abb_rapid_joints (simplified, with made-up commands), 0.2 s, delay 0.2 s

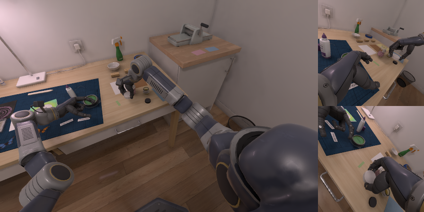R joints 21 62 -45 68 43 -76 0, 656 -129 98, 1 1 -100, 91 41 1, 39, tips 15 19 124, 24 72 125, 6 74 125, -10 43 56, -22 42 51. L joints -1 58 29 35 46 -84 -25, 660 71 82, -26 -82 -52, -92 37 -13, 72, tips 15 -3 125, 24 -90 125, 6 -90 125, -10 -40 66, -21 -39 59. Torso joints 454. Camera 106 -37 566, 61 -32 -72, -46 -89 0
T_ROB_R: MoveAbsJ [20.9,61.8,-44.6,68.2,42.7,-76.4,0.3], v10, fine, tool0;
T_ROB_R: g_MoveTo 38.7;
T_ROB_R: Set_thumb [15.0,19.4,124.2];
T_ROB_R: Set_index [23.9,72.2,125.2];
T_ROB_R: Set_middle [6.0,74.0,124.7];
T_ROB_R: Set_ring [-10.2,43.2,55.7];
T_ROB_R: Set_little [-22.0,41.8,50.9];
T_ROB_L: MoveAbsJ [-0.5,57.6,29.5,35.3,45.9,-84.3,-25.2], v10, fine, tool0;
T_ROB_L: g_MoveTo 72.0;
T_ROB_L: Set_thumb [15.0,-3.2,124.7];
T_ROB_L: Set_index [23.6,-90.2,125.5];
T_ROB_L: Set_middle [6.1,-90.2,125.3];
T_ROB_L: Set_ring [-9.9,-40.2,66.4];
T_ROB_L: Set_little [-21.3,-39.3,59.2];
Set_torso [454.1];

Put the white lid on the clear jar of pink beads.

T_ROB_R: MoveAbsJ [15.9,73.0,-40.1,46.0,49.1,-71.6,-12.1], v500, fine, tool0;
T_ROB_R: g_MoveTo 24.2;
T_ROB_R: Set_thumb [17.5,51.7,114.9];
T_ROB_R: Set_index [21.8,56.2,121.2];
T_ROB_R: Set_middle [5.9,57.8,119.7];
T_ROB_R: Set_ring [-10.2,43.7,55.3];
T_ROB_R: Set_little [-21.3,41.0,51.5];
T_ROB_L: MoveAbsJ [-0.6,57.6,29.5,35.4,45.9,-84.4,-25.1], v10, fine, tool0;
T_ROB_L: g_MoveTo 71.9;
T_ROB_L: Set_thumb [15.1,-3.3,124.9];
T_ROB_L: Set_index [23.6,-90.4,125.4];
T_ROB_L: Set_middle [6.8,-90.5,125.3];
T_ROB_L: Set_ring [-10.0,-40.2,66.6];
T_ROB_L: Set_little [-21.0,-39.3,59.1];
